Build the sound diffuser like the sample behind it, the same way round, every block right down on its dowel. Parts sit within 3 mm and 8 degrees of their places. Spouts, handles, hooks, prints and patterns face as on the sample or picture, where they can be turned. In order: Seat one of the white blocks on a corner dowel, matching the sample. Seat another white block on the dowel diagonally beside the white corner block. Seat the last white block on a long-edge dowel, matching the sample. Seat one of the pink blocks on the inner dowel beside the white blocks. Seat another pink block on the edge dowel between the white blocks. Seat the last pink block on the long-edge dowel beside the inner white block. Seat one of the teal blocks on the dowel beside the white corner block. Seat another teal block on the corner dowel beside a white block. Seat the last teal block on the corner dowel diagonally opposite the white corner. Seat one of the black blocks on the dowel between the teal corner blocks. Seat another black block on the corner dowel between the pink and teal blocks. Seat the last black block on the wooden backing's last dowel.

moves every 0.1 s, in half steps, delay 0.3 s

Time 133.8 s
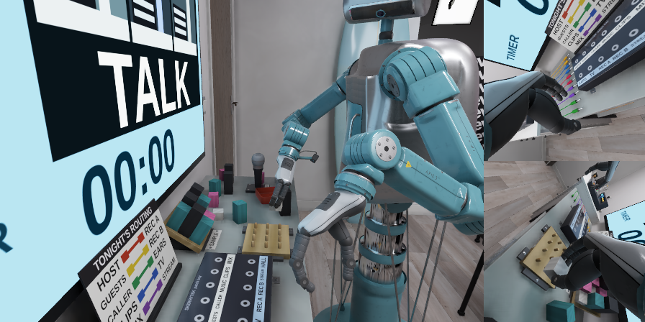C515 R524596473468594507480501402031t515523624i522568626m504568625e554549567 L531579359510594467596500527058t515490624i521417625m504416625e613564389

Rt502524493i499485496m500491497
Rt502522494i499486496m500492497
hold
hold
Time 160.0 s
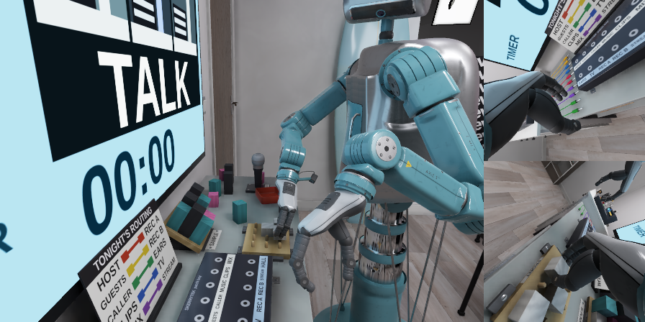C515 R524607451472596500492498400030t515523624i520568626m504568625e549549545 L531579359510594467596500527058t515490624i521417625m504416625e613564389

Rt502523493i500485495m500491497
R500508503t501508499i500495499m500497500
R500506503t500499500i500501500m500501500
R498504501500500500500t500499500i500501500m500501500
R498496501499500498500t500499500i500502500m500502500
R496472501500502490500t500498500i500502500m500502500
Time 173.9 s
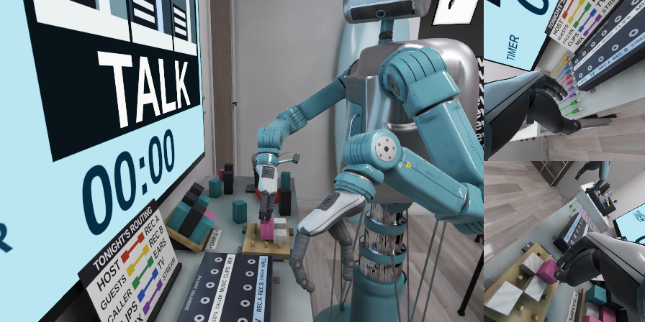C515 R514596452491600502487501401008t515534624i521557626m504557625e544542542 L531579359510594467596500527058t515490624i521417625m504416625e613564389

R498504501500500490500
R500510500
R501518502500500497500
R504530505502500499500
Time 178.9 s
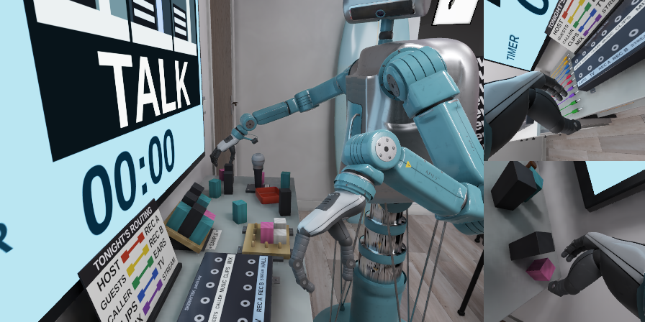C515 R476599600485594531410500456059t515510624i521584625m504584625e571530605 L531579359510594467596500527058t515490624i521417625m504416625e613564389

R502548496t500512500i500488500m500488500
R502542496t500510500i500488500m500488500
R502526499t500509500i500489500m500488500
R502512499t500498500i500501500m500498500
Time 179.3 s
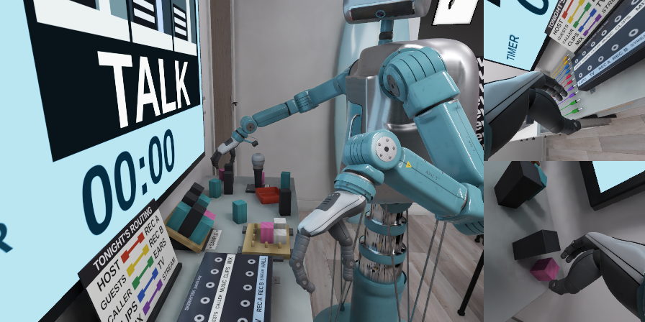C515 R476603600485594530410500456048t515516624i521578625m504579625e570531604 L531579359510594467596500527058t515490624i521417625m504416625e613564389

R501506502t502510498i500496499m500500499
R501508502t503523493i500489496m500497497
Rt503530490i499483494m500492496
Rt503527491m500492497
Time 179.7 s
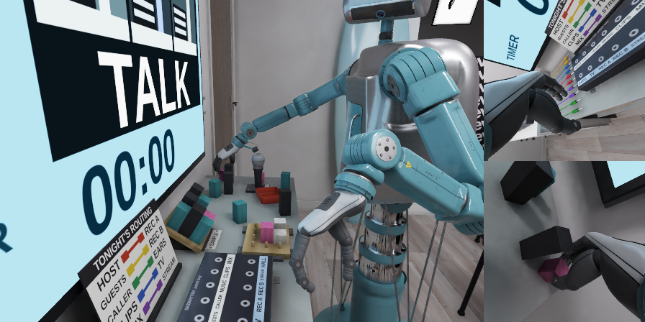C515 R476608599484594530411499455033t514521625i521569626m504569626e569533602 L531579359510594467596500527058t515490624i521417625m504416625e613564389

Rt503528491i499480494m500489497
hold
hold
R500482500
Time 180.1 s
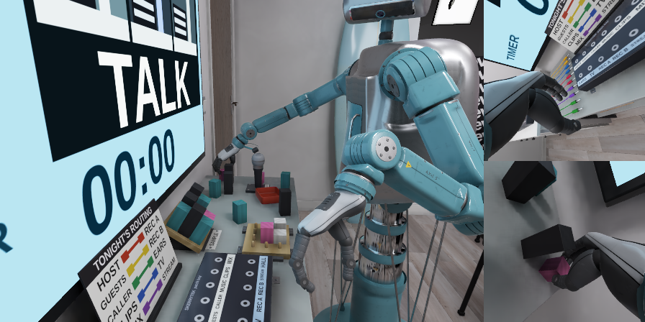C515 R476609600484594530411500455030t515524624i521569625m504570624e569533602 L531579359510594467596500527058t515490624i521417625m504416625e613564389

R502458499500498500500
R500428500501494502500
R502410499500488500500
R504396495500486500500
R505392486500484500500
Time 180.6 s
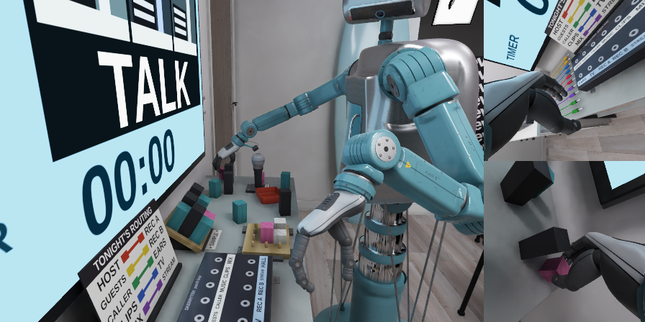C515 R476605599484594530411500455030t515524624i521569625m504569625e570532604 L531579359510594467596500527058t515490624i521417625m504416625e613564389

R512400469500482500500
R519416448499482498500
R528454424499482498500e510478510
R535490406500482500500e506492505
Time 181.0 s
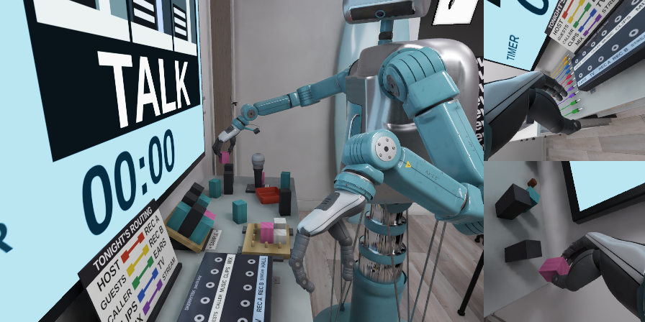C515 R477585598481594529416500446030t515524624i521569625m504569625e574523610 L531579359510594467596500527058t515490624i521417625m504416625e613564389

R537508397500482500500
R538510394499480498500
R538508394499480498500
R539510393500480500500
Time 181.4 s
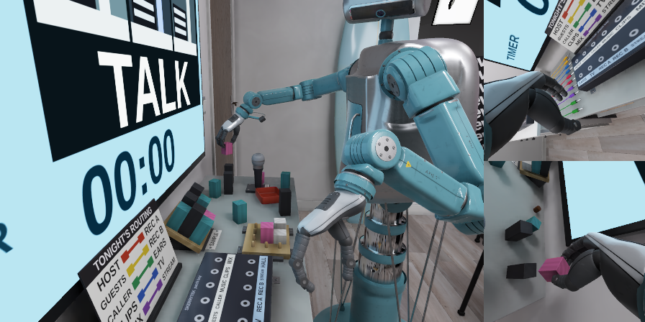C515 R482574583477594527423500436030t515524624i521569625m504569625e577518612 L531579359510594467596500527058t515490624i521417625m504416625e613564389

R539510393500480500500
R539510396499480498500
R539508396499480498500
R539508396500480500500e468520471
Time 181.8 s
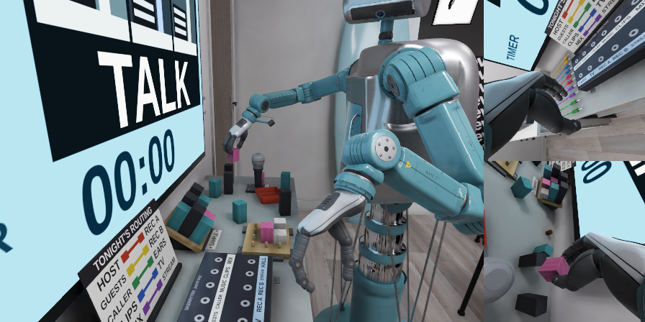C515 R490576561474594523433500426030t515524624i521569625m504569625e575522611 L531579359510594467596500527058t515490624i521417625m504416625e613564389

R538508394498480501500e465520466
R538508394498480501500
R541510394499480498500
R539508396499480498500
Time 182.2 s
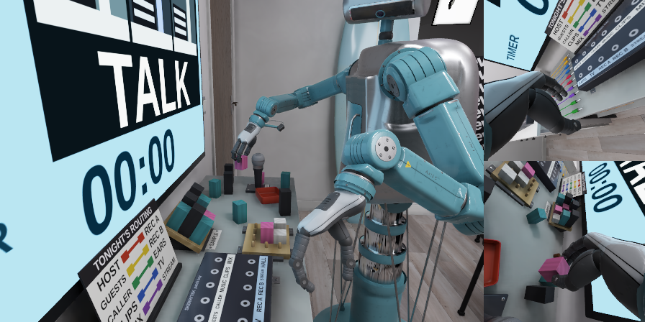C515 R498578539471594520444500417030t515524624i521569625m504569625e569526606 L531579359510594467596500527058t515490624i521417625m504416625e613564389

R539508396500480500500
R539508396500480500500
R538508394500480500500
R536508395500482500500
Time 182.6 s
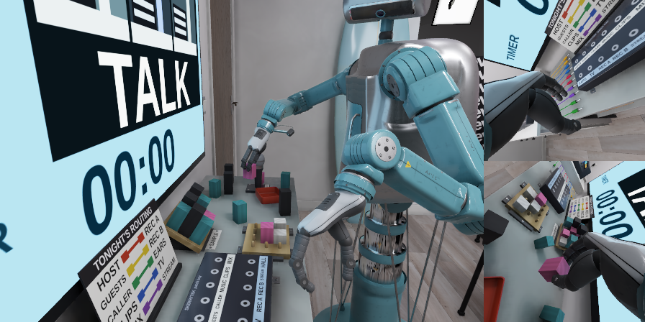C515 R506580516469594514457500410030t515524624i521569625m504569625e561532596 L531579359510594467596500527058t515490624i521417625m504416625e613564389

R539508396500482500500e465520424
R539508396498482501500e467516420
R538508394498482501500
R537510397500482500500t502529490
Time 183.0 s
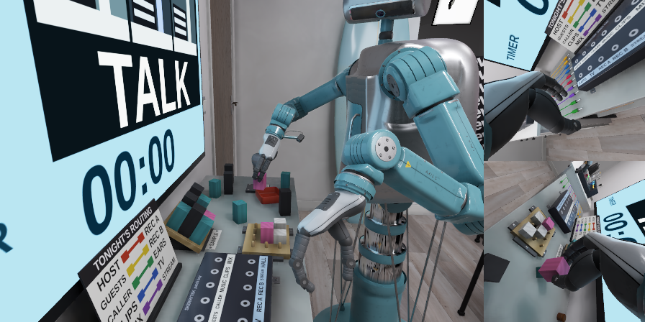C515 R514582494467594510470500405030t515524624i521569625m504569625e553538582 L531579359510594467596500527058t515490624i521417625m504416625e613564389

R535516406500484500500
R530526420499486498500
R519536448499490498500
R508538477
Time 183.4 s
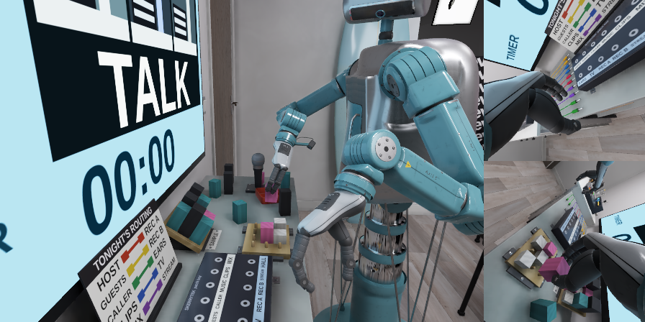C515 R521583472466594506482500402030t515524624i521569625m504569625e547542565 L531579359510594467596500527058t515490624i521417625m504416625e613564389

R504526495498498501500
hold
hold
hold
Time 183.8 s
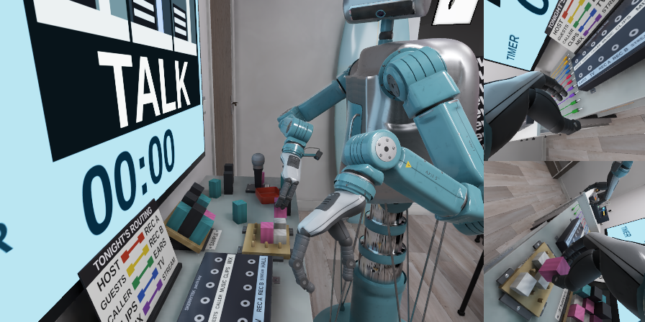C515 R525590460466594504489500401030t515524624i521569625m504569625e547545554 L531579359510594467596500527058t515490624i521417625m504416625e613564389

R500498500500496500500
R500500500500494497500
R500510500
R500522500497498500500
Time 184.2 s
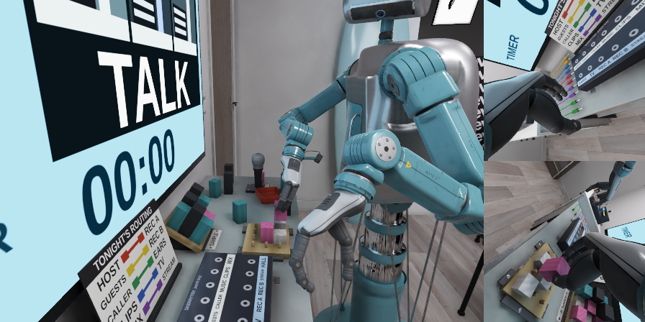C515 R526591460466594503490499400030t515524624i521569625m504569625e548546554 L531579359510594467596500527058t515490624i521417625m504416625e613564389

R500526503487500502500
R499522506477500502500
R502516506481500502500
R502514506491500502500
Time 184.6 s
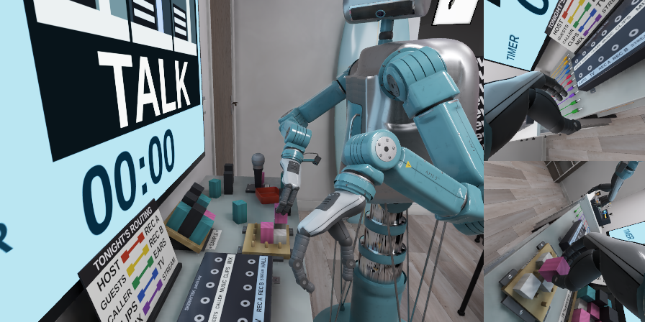C515 R526594460466594500493498400030t515524624i521569625m504569625e548546555 L531579359510594467596500527058t515490624i521417625m504416625e613564389

R499510506
R500506507
R500506503507500500500
R498510497512500499500
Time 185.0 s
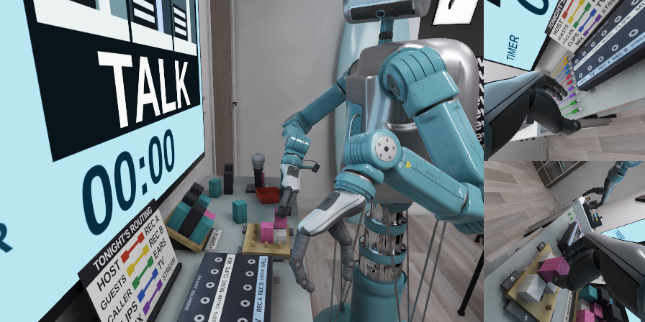C515 R526598461465593491493487401030t515524624i521569625m504569625e553551560 L531579359510594467596500527058t515490624i521417625m504416625e613564389

hold
R499502498504500499500
hold
hold
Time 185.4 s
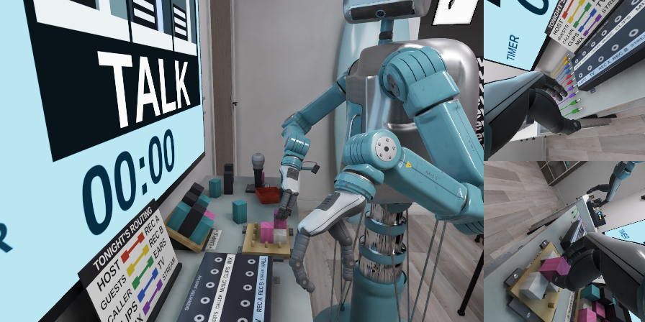C515 R526599461465594495493492401030t514524624i521569625m504569625e552551559 L531579359510594467596500527058t515490624i521417625m504416625e613564389

hold
R499504496507500500500
R498510491513500498500
R497512492512502499500
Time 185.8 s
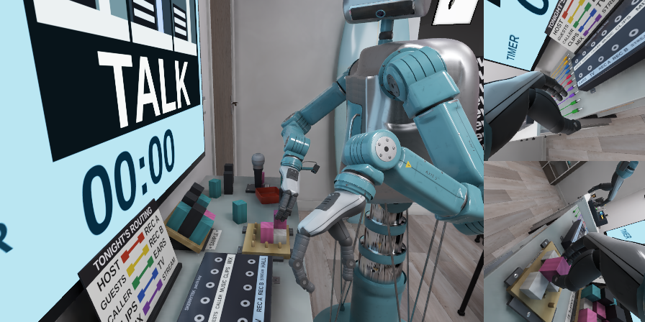C515 R526599461466594496493493400030t514524624i521569625m504569625e552550558 L531579359510594467596500527058t515490624i521417625m504416625e613564389

R499514498
R501514502500502500500
R502516503
R502516503500502500500
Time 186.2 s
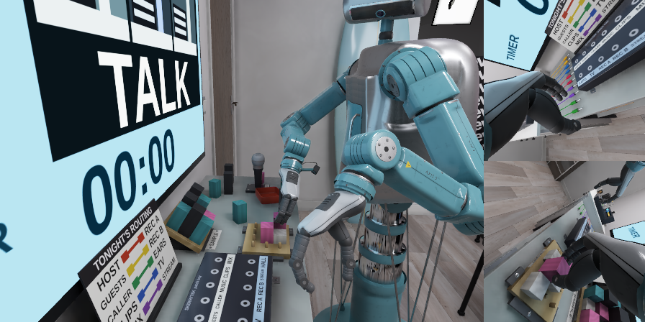C515 R525601460466594502493500400030t514524624i521569625m504569625e550549554 L531579359510594467596500527058t515490624i521417625m504416625e613564389

hold
hold
R500510503t503522494i500486496m501492498
R498506501t501507498i500495499m500497499
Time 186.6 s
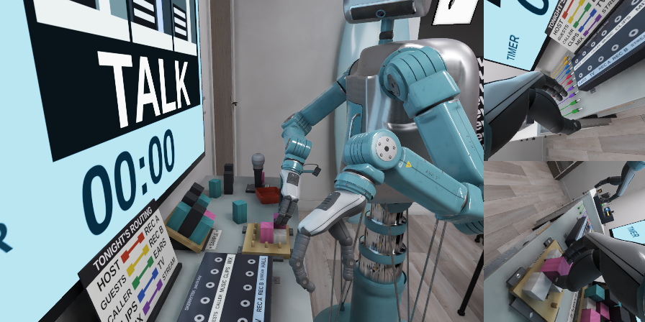C515 R525602460465594502491499400030t513524624i520568625m504569625e551550554 L531579359510594467596500527058t515490624i521417625m504416625e613564389

R498504501500500500500t500499500i500501500m500501500
R498496501t500499500
R494472502500500490500t500499500i500502500m500502500e480474500
R491448502500502480500t500499500i500502500m500502500
R494456499500502483500t500498500i500503500m500503500
R499482498500500493500i500502500m500502500
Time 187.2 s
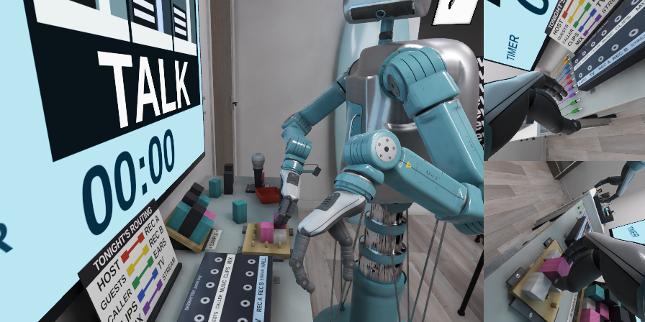C515 R525602460465594502491499400034t513521624i521570625m504571625e551551554 L531579359510594467596500527058t515490624i521417625m504416625e613564389

Rt501499500
Rt502500500
R500500500
R500500500500500497500t501505500i501495500m500495500
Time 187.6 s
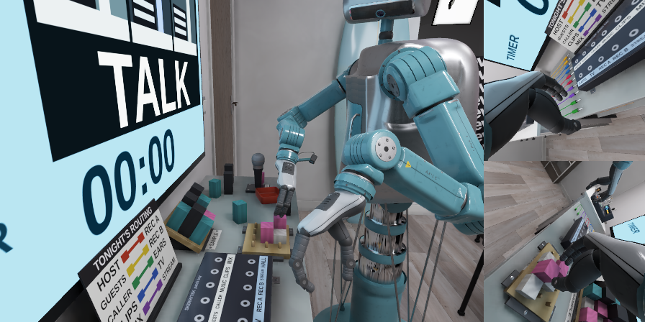C515 R525595460475597502490500400039t513520624i521573625m504573625e547545554 L531579359510594467596500527058t515490624i521417625m504416625e613564389

R500500500500502493500t501511500i501490500m500489500
R497502500499502488500t500511500i500489500m500488500
R497502500499502486500t500510500i500489500m500488500
R497502500499502486500t500508500i500495500m500495500
R497502500500502487500t500502500i500495500m500496500
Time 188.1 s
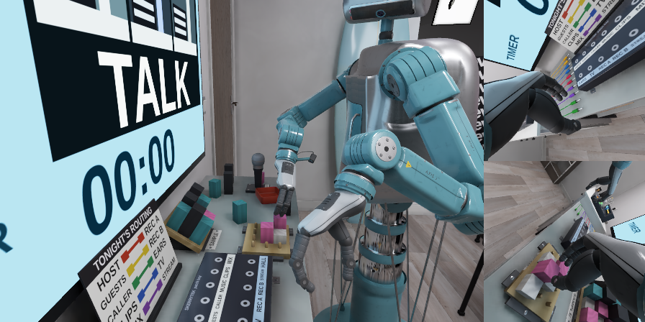C515 R525594460477597502490500400029t515524624i521568625m504569625e547545554 L531579359510594467596500527058t515490624i521417625m504416625e613564389

R498502501500502487500t500502500
R498502501500500487500t500499500i500499500m500499500
R497502500500500487500t500501500
R497500500499502488500i500499500
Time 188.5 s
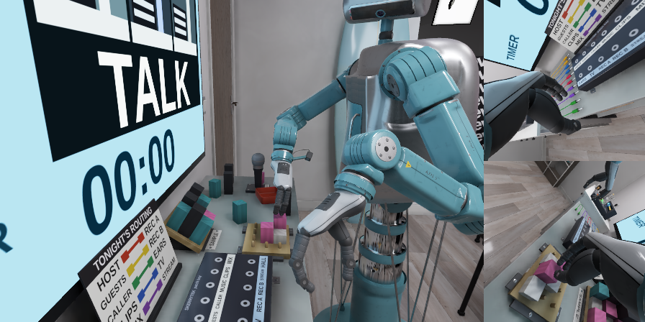C515 R524595460487599502489501401009t515534624i521559625m504558625e546544553 L531579359510594467596500527058t515490624i521417625m504416625e613564389

R497500500498502487500m500499500
R498502501499502486500
R500506500500500490500
R500510500
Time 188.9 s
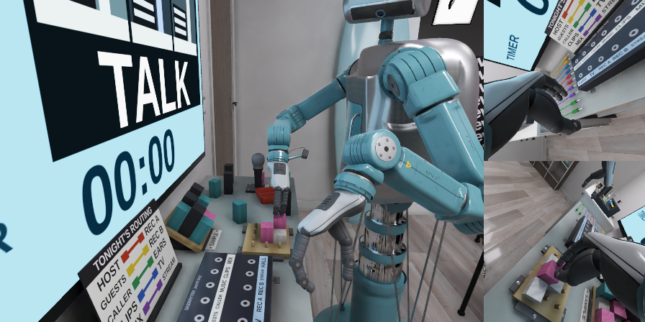C515 R524595460496600502488502401008t515535624i521557625m504557625e546543552 L531579359510594467596500527058t515490624i521417625m504416625e613564389

R501518502502500499500t500501500i500501500m500501500
R502530506i500500499m501500500
R502542509
R502554513504500499500
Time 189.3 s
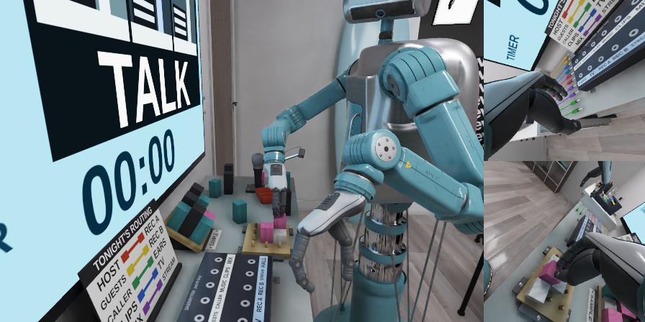C515 R524596460503600502488502401006t515535624i521556625m504556625e546543551 L531579359510594467596500527058t515490624i521417625m504416625e613564389

R504556512t500501500i500501501m500502501
hold
R503542510
hold
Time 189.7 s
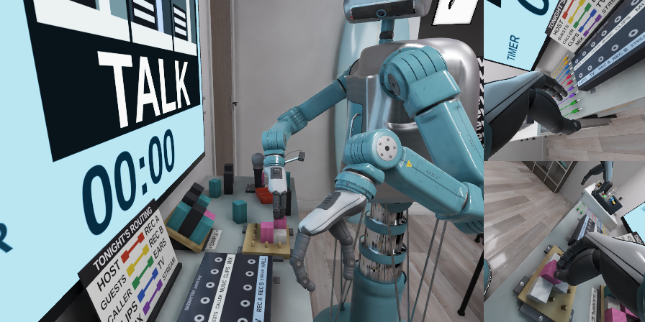C515 R525599460503600502488502401005t516535624i521554624m505554624e547545551 L531579359510594467596500527058t515490624i521417625m504416625e613564390

hold
R502508506502500499500t500498500i500504501m499504501
R500476503500500500500t499488501i500514502m499514502
R498456504498504501500t499478501i500522502m500522502e488480514
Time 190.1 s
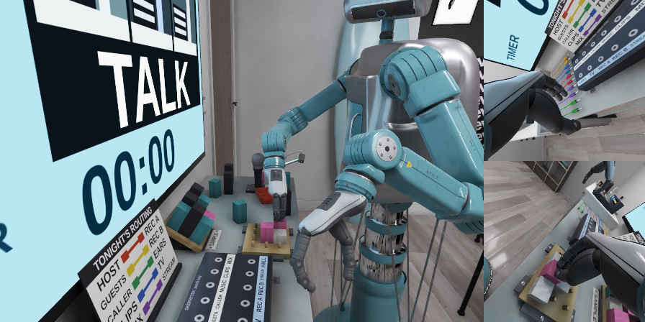C515 R525600460503600502488502401004t516535624i521554624m505554624e547545551 L531579359510594467596500527058t515490624i521417625m504416625e613564390

R500444513498510501500t500478500i500524500m500523500
R500446540500518497500
R495448566499524496500
R494454592498530494500
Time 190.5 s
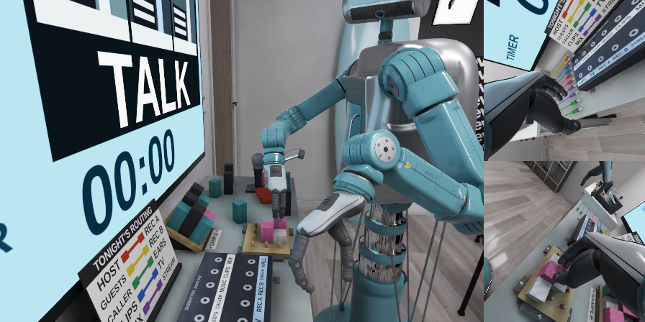C515 R524596461503600502487502401028t515525625i521567626m504568626e546543552 L531579359510594467596500527058t515490624i521417625m504416625e613564389

R495462604498532494500m500501500
R496470611498534494500
R496476611498536494500
R496480611498538494500
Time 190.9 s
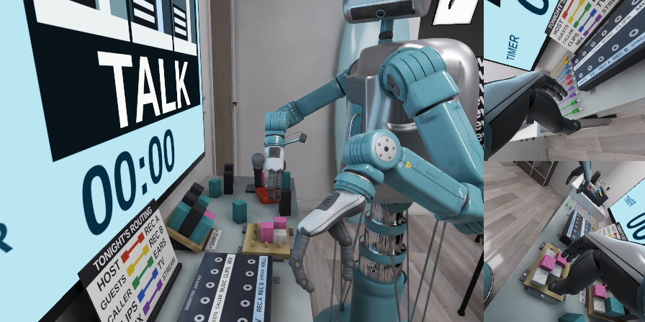C515 R524585473505600500471502404058t515511624i521583625m504583625e546540566 L531579359510594467596500527058t515490624i521417625m504416625e613564389

R496482611498538494500e557476592
R495482609496538495500
R493482608496538495500
R495484606495538494500
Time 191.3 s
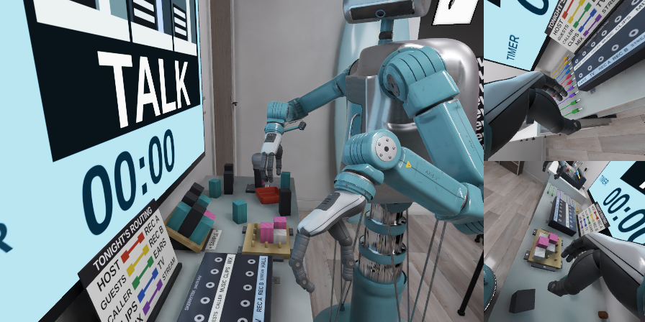C515 R523579496509600496447502415058t515510624i521583625m504583625e556538586 L531579359510594467596500527058t515490624i521417625m504416625e613564389

R497484605496538495500
R497484605495538496500
R497484605495536496500
R497484605495536496500
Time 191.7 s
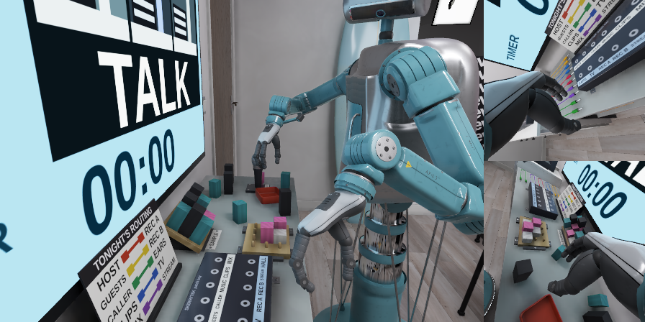C515 R522575519511599490426501433058t515510624i521583625m504583625e570532603 L531579359510594467596500527058t515490624i521417625m504416625e613564389

R495482606496538498500
R495484606494538499500
R495484606494538499500
R496490608493538498500
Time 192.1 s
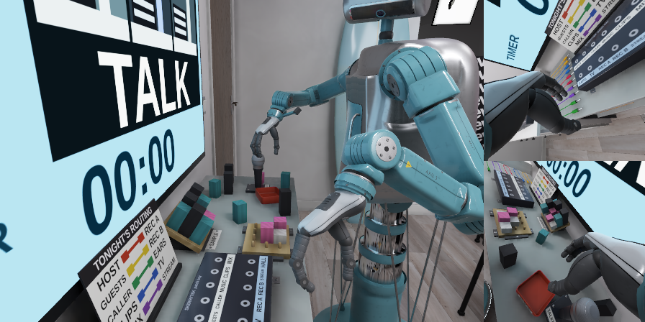C515 R522572541509598484411501455058t515510624i521583625m504583625e587523615 L531579359510594467596500527058t515490624i521417625m504416625e613564389

R497496610493538498500
R496512611494538499500
R495530606496538501500
R495560589496536501500
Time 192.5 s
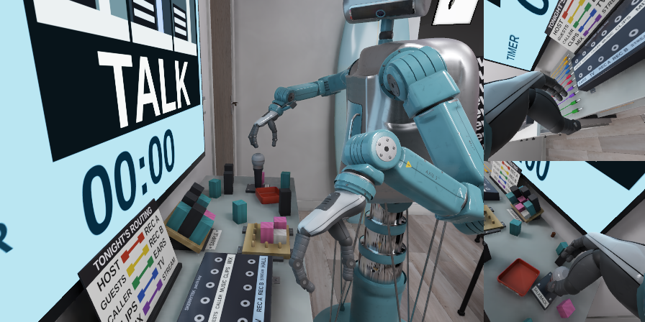C515 R521569563505597477402501481058t515510624i521583625m504583625e602513620 L531579359510594467596500527058t515490624i521417625m504416625e613564389

R495582569496536501500
R495596546496534501500
R495598524496532501500
R496588505497524502500
